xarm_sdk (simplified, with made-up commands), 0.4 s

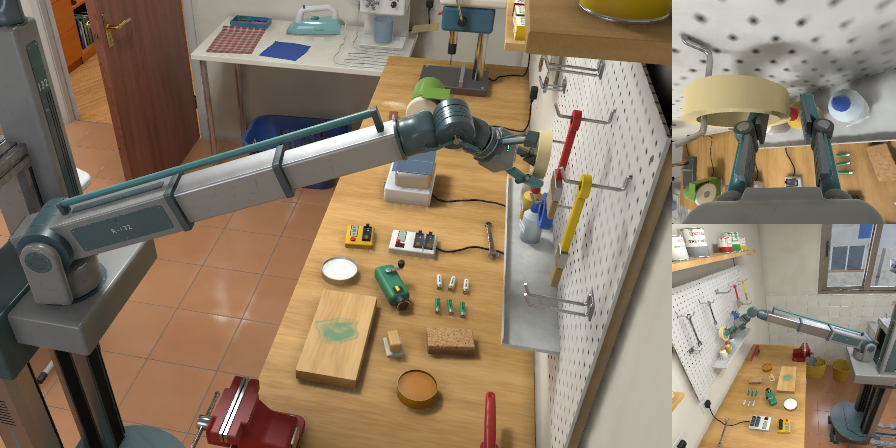R 1029 215 485, 74 35 -57, -6 -82 -57, 32. Base. Camera 897 -977 1199, -18 78 -60, 97 22 0
arm.set_servo_cartesian([1029.4, 215.3, 484.8, -134.9, -35.9, -34.3])
arm.set_gripper_position(280)
base.move(0.0, 0.0, 0.0)

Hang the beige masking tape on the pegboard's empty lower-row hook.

arm.set_servo_cartesian([1029.3, 215.5, 484.6, -134.3, -35.9, -34.7])
arm.set_gripper_position(95)
base.move(-0.3, 0.0, 0.0)
